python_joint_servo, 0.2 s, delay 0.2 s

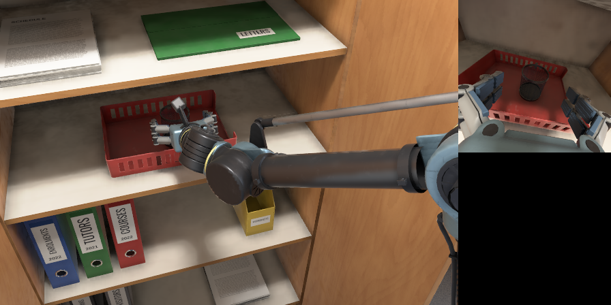R joints -32 17 121 -54 38 60, 1024 329 961, 93 -1 -38, -1 -100 0, 120. Camera 107 487 1638, 73 -23 -64, -30 -95 0
arm.servo_j([-0.555, 0.302, 2.115, -0.936, 0.663, 1.048])
arm.gripper.move(0.120)

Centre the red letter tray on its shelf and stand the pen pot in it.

arm.servo_j([-0.634, 0.132, 2.055, -0.991, 0.728, 1.119])
